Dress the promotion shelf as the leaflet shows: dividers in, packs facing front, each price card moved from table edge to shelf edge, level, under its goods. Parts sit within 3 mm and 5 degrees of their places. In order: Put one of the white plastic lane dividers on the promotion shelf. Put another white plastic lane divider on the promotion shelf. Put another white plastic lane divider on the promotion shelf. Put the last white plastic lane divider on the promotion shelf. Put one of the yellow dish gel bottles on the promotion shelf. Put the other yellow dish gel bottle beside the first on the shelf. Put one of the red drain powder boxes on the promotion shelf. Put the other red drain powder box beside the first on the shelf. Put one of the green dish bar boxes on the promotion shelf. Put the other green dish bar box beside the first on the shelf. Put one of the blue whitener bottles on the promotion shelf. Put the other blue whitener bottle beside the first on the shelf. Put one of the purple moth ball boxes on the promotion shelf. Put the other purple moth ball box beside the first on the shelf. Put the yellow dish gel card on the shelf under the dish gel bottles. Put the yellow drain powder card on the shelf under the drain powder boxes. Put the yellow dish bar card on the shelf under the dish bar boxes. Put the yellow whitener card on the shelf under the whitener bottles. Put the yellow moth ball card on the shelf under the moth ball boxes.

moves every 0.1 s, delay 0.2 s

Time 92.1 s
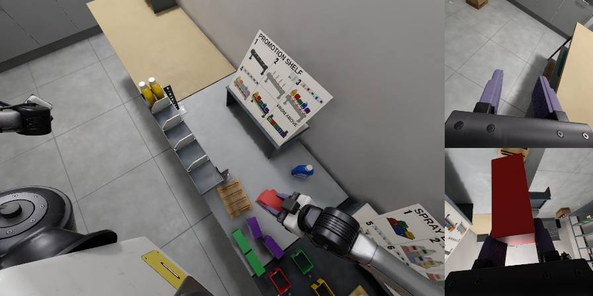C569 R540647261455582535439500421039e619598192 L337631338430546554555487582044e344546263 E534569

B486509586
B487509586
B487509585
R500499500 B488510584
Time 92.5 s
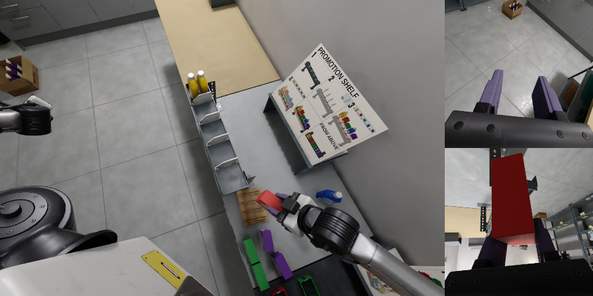C569 R540647261455582535439500421039e620598188 L337631338430546554555487582044e346546268 E534569

B489512583
B490512581
B491511578
B493510574
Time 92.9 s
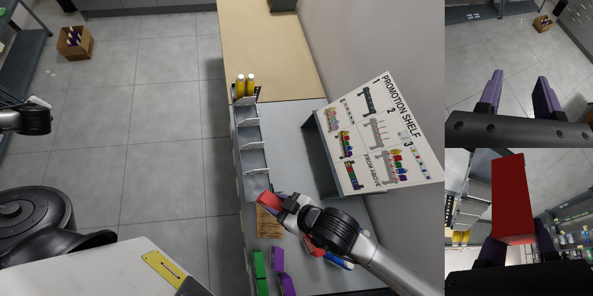C569 R540647261455582535439500421039e620598189 L337631338430546554555487582044e346546268 E534569

B494510570
B495510565
B496509559
B497508553
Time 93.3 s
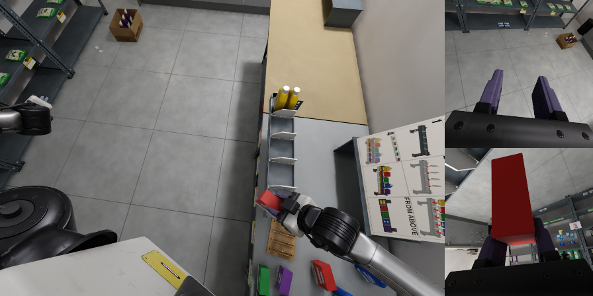C569 R540647261455582535439500421039e619598192 L337631338430546554555487582044e344546264 E534569

B497507547
B498506540
B499505533
B499504526
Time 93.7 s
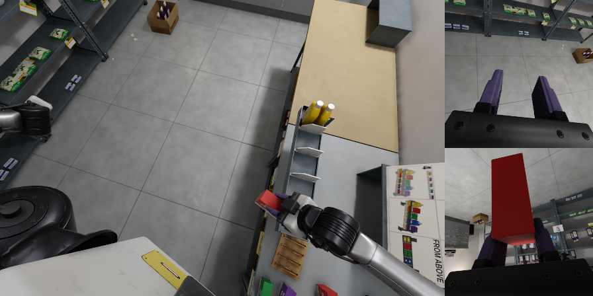C569 R540647261455582535439500421039e620598189 L337631338430546554555487582044e346546268 E534569

B499503518
B500502510
hold
hold
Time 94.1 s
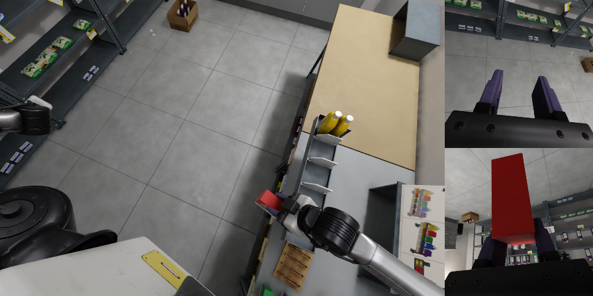C569 R540647261455582535439500421039e620598189 L337631338430546554555487582044e346546268 E534569

hold
hold
R507497505
R515495511500502500500
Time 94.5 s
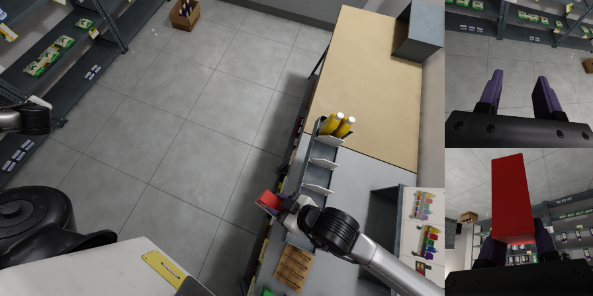C569 R540647261455582535439500421039e620598189 L337631338430546554555487582044e346546268 E534569

R527494520500507500500
R536494526500512500500
R539494528500516500500
R538495528501519500500e502494499
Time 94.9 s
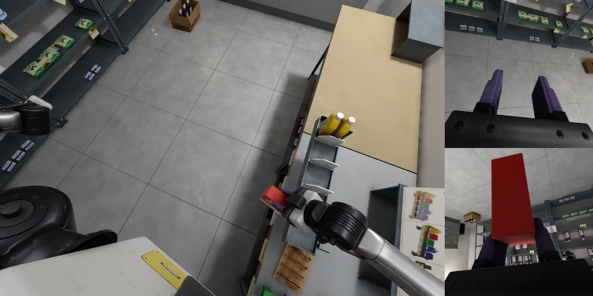C569 R546645265456582537436500423039e621596188 L337631338430546554555487582044e346546268 E534569

R536495527501520500500
R536495526500520500500
R536495526500520500500
R536495526500520500500
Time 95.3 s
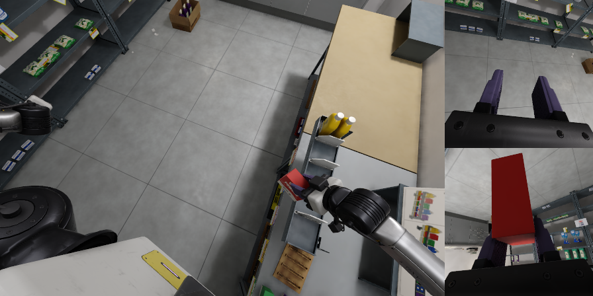C569 R562643277467582547418500443039e621594187 L337631338430546554555487582044e346546268 E534569

R536495526500520500500
R536495526501520500500e499498510
R536496525501519500500
R536496525500519499500
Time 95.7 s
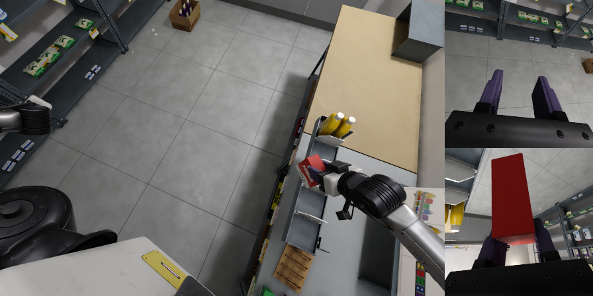C569 R577641288482582554405499469039e621594190 L337631338430546554555487582044e346546268 E534569

R536498525500520499500
R536499525501520500500
R536502524501520500500
R536504525500520500500e494502521
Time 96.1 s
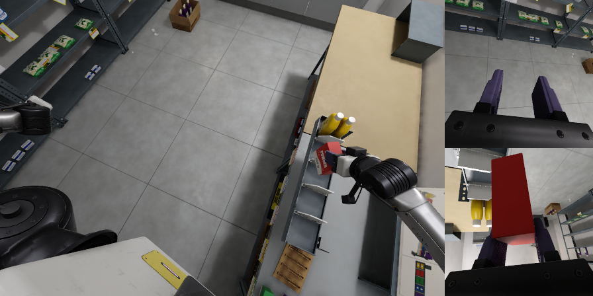C569 R593640299498582557400500497039e620595196 L337631338430546554555487582044e346546268 E534569

R536509525500519500500e493502524
R537515525500518500500
R532527522500514499500
R524538518500509499500
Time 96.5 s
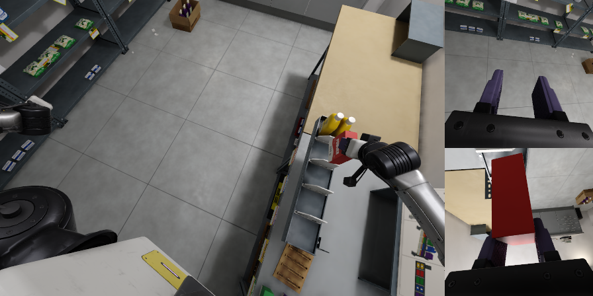C569 R608643310514582555403499526039e617596204 L337631338430546554555487582044e346546268 E534569

R513545509
R505546503500501500500
R500537500
R499526500
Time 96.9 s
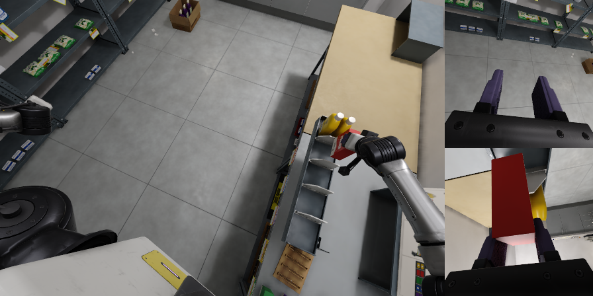C569 R619657317523582552408500540039e612603213 L337631338430546554555487582044e346546268 E534569

R499513499
hold
hold
hold
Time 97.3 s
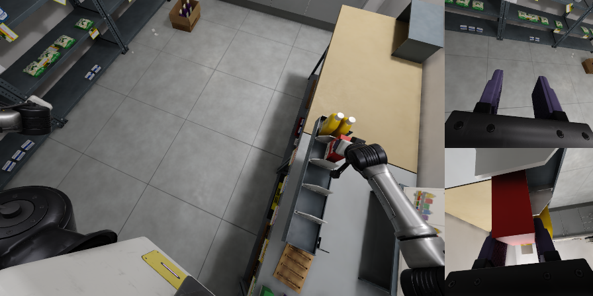C569 R619669317523582552408500540039e608608215 L337631338430546554555487582044e346546268 E534569

R500501500
R500503500
R499505499
R498505499500500499500
R499505499
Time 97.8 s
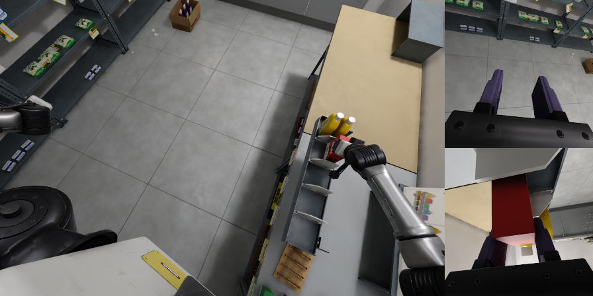C569 R619670317523582552408500540039e608609215 L337631338430546554555487582044e346546268 E534569

R500505500
R501505500
R500505500
R500505500
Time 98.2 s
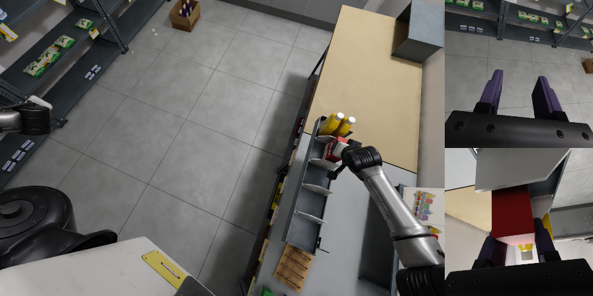C569 R618672317523582552408501540039e607610215 L337631338430546554555487582044e346546268 E534569

hold
R500501500
hold
hold
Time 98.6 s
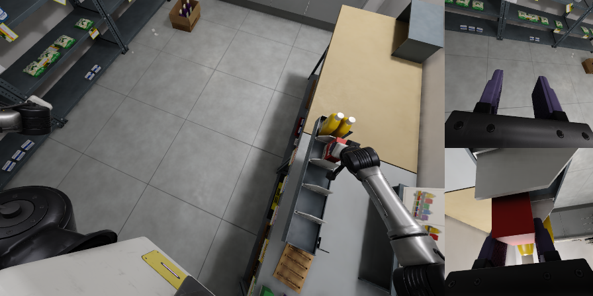C569 R618674317523582552408501540039e607611215 L337631338430546554555487582044e346546268 E534569

E494500
E476500
E447500
E414500
E385500
E362500
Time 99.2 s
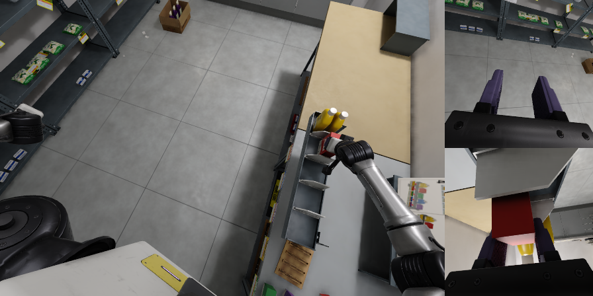C569 R611674326519582554405501532039e608611224 L329631324426546548548487587044e344546255 E530569

E349500
E346500
E355500
E374500
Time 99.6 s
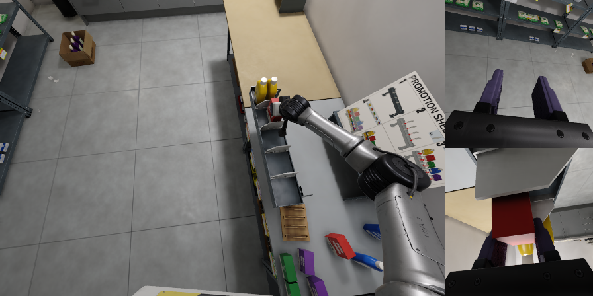C569 R550674371489582556402501479039e599611281 L308631224411546504497487599044e357546172 E499569

E402500
E437500
hold
hold
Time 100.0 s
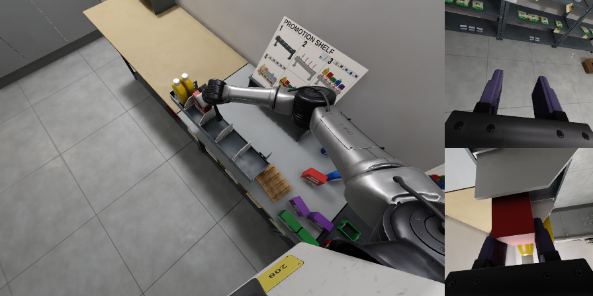C569 R470674376460582541429501430039e560611327 L345631123423546455444487582044e414546105 E466569

hold
hold
hold
hold
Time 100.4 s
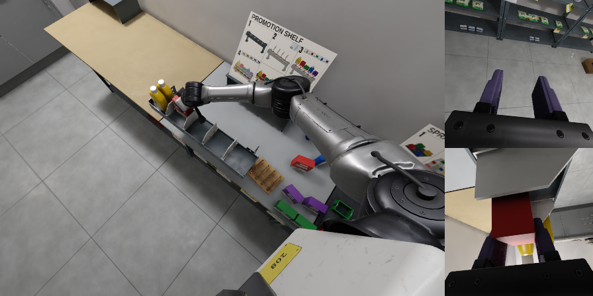C569 R454674372456582536437501422039e549611333 L359631106429546447435487575044e429546096 E460569

R500500500
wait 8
R500500500500500500526
hold
hold
hold
hold
hold
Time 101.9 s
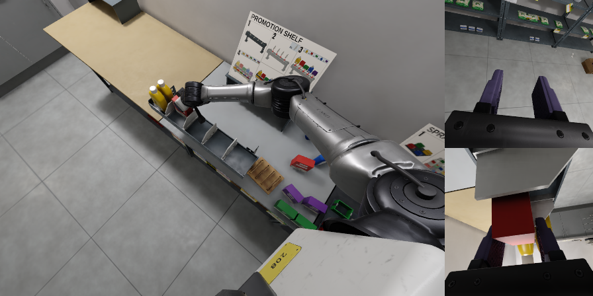C569 R454674372456582536437501422051e549611333 L359631106429546447435487575044e429546096 E460569

hold
hold
R500497500
R501488499
R505477498500499500500
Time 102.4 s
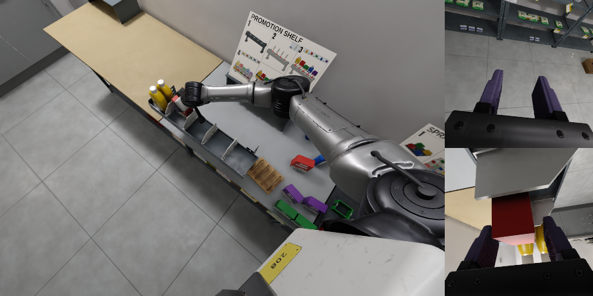C569 R454674372456582536437501422065e549611333 L359631106429546447435487575044e429546096 E460569

R514466496500496499500
R524464492499492499500
R534471488499487498500
R539481485498483497500
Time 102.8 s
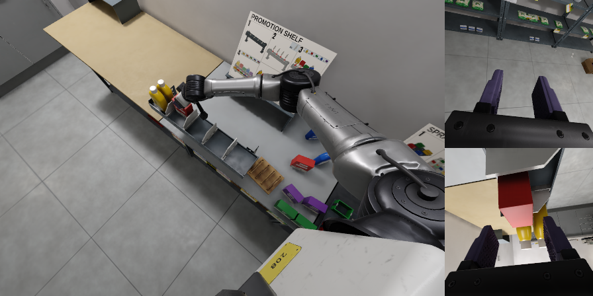C569 R458663370455582535440501420065e554607336 L359631106429546447435487575044e429546096 E460569

R538490485498481497500
R534496486498480497500
R531501486498480496500
R529502487499480496500
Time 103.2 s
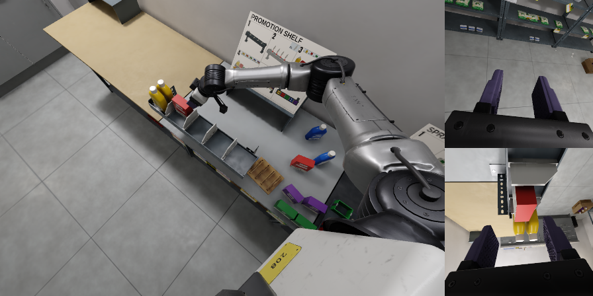C569 R473656364451585521461501408065e572599339 L359631106429546447435487575044e429546096 E460569

R528504488499480496500
R528505489499480496500e520489499
R528506489499480497500
R529505489500480497500
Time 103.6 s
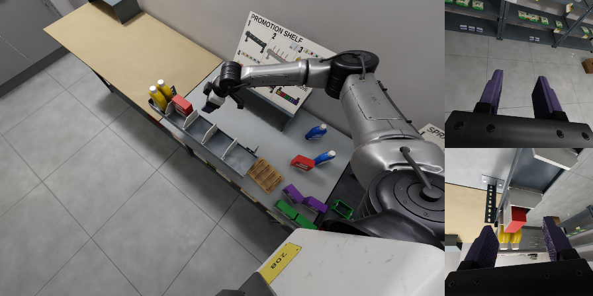C569 R486657359452588506490501401065e584595339 L359631106429546447435487575044e429546096 E460569

R529507488500481496500
R528507489500481496500
R528508490501480496500
R529508489501480496500
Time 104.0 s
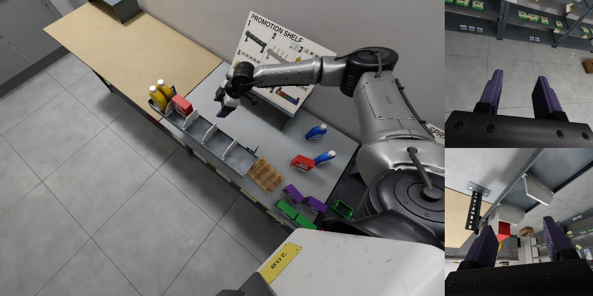C569 R496659355456589494515501401065e592592338 L359631106429546447435487575044e429546096 E460569

R529509489501480496500
R528509490501481497500
R528509490502481497500
R528510489502481497500
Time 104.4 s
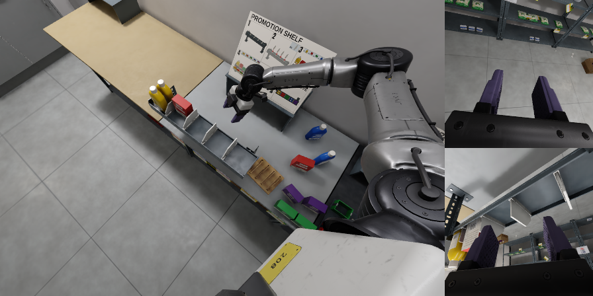C569 R510663350465592483546501411065e598590336 L359631106429546447435487575044e429546096 E460569

R528510490502480497500
R528510491502480497500
R528510491502481497500
R528510490502481497500
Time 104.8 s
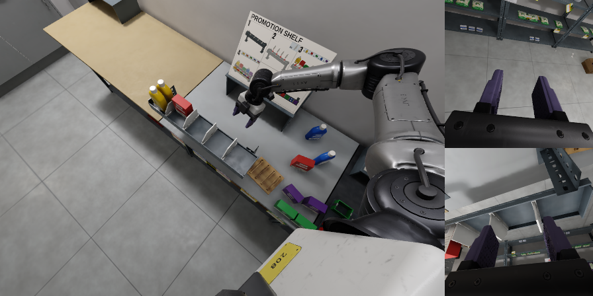C569 R522667345474594477569501428065e604589334 L359631106429546447435487575044e429546096 E460569

R528510490503481497500
R528509491503481498500
R528510491503480498500
R528510491503480498500
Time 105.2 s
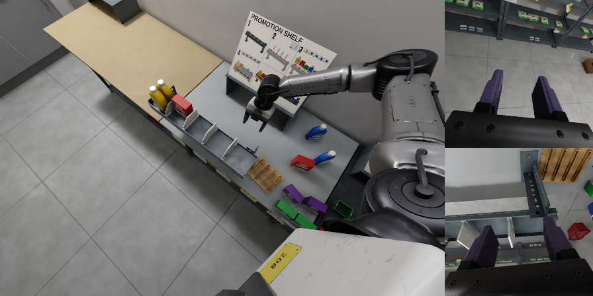C569 R532670342484595475585501447065e609588331 L359631106429546447435487575044e429546096 E460569

R528510491503481499500
R528510491503481499500
R528510491504481499500
R527509492504481499500
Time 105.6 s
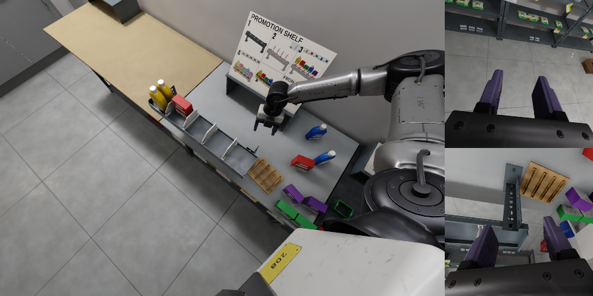C569 R546675338494597476597501477065e614586329 L359631106429546447435487575044e429546096 E460569

R528509492503480499500
R528510492503480500500
R527510491504481500500
R527510491504481500500
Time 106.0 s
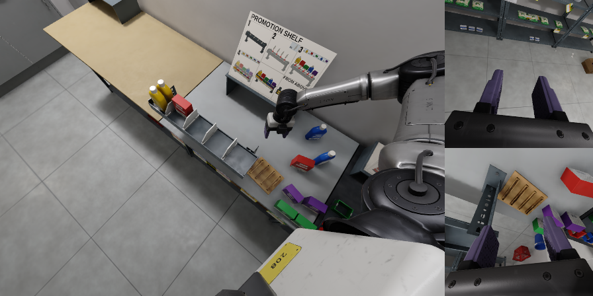C569 R558679334501598480600500506065e619584326 L359631106429546447435487575044e429546096 E460569

R526510492503481501500
R526510492503481501500
R526511492503481501500
R526512492503481501500
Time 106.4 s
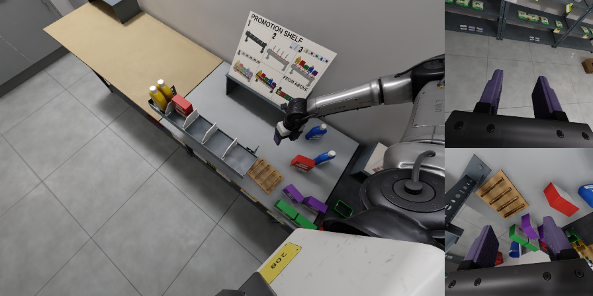C569 R568683331504599486595500531065e624582322 L359631106429546447435487575044e429546096 E460569

R526512492503481502500
R526513492503480502500
R525514492503480502500
R525514492503481502500
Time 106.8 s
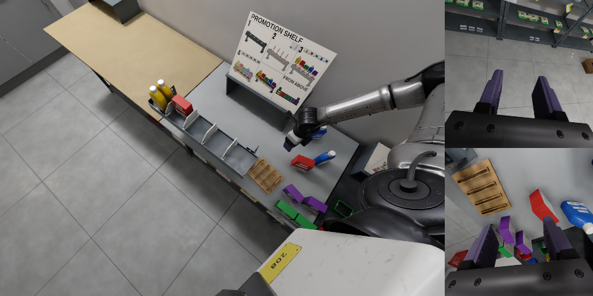C569 R581689327505600492580501559065e628579319 L359631106429546447435487575044e429546096 E460569

R526516491502481502500
R527520491502481502500
R530527490502481503500
R531534489502483503500
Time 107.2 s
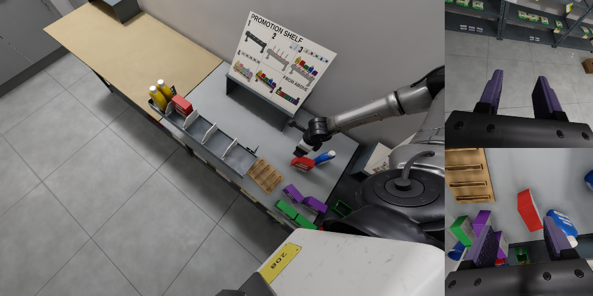C569 R591695324503600497560500580065e630578317 L359631106429546447435487575044e429546096 E460569

R528540490501488502500e490521505
R521540492501493501500
R511531496
R505521497500499500500
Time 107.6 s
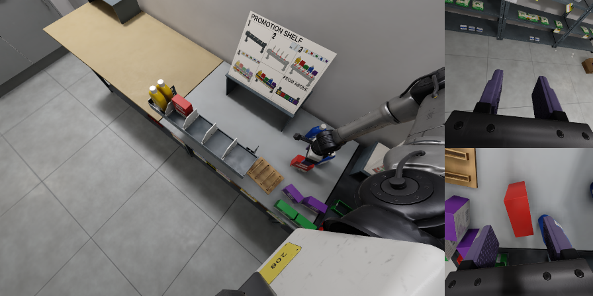C569 R604711319500600500541500591065e629585318 L359631106429546447435487575044e429546096 E460569

hold
R500502501
hold
hold
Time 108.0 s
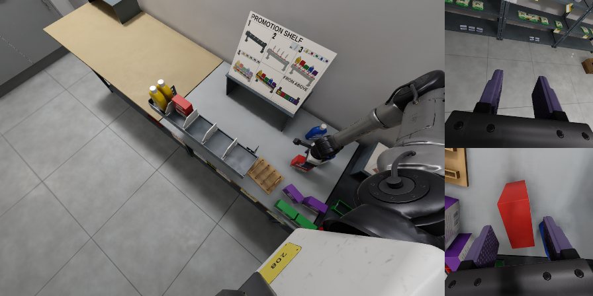C569 R606718319500600500540500592065e625592318 L359631106429546447435487575044e429546096 E460569

R501507499500501499500
R502514499
R501517498500501500500
R501514499
